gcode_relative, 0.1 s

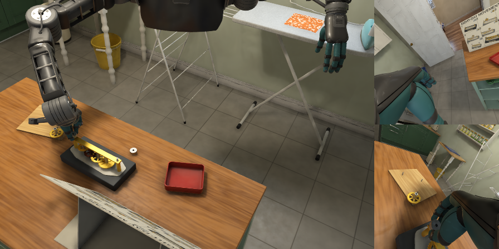R 504 -356 103, 1 0 -100, -99 -16 -1, 18, tips 16 30 124, 23 63 125, 6 63 125, -10 41 58. L 381 467 377, 0 0 -100, -100 0 0, 96, tips 15 12 123, 21 -106 124, 4 -106 125, -13 -107 122. Base. Camera 1291 45 906, -73 0 -68, -3 100 3

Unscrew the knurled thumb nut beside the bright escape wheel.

T1 G91 G1 X0.0 Y-0.4 Z-0.1 A-0.1 B0.0 C11.6 S2.9
T1 M100 (ring) 0.0 0.5 -1.1
